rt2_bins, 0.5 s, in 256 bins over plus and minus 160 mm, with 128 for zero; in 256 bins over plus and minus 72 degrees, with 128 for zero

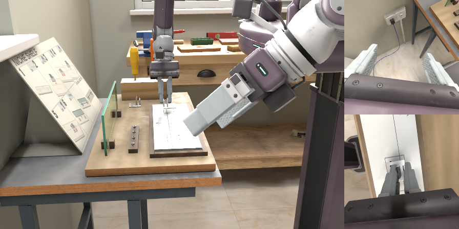R 367 -165 856, 1 42 -91, 100 -1 0, 15. L 342 451 1016, 67 -25 -69, -55 -80 -24, 94. Base. Camera 435 901 1190, -8 -94 -34, -100 9 -1

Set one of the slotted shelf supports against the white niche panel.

0 127 134 121 128 127 127 254 128 128 128 128 128 128 0 128 128 128
